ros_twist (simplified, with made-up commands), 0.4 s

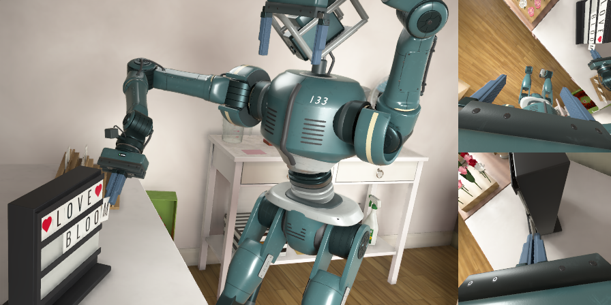R 520 -239 161, 61 28 -74, 41 -91 0, 2. L 399 121 556, 0 0 -100, 0 -100 0, 110. Base. Camera 1288 646 637, -78 -56 -28, -61 79 11

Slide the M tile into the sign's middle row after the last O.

right_twist: {linear: {x: 0.012, y: 0.004, z: -0.011}, angular: {x: -0.05, y: 0.09, z: 0.01}}
right_gripper: {position: 0.000}
left_twist: {linear: {x: 0.000, y: 0.000, z: 0.000}, angular: {x: 0.00, y: 0.00, z: 0.00}}
left_gripper: {position: 0.110}
cmd_vel: {linear: {x: 0.000, y: 0.000}, angular: {z: 0.000}}
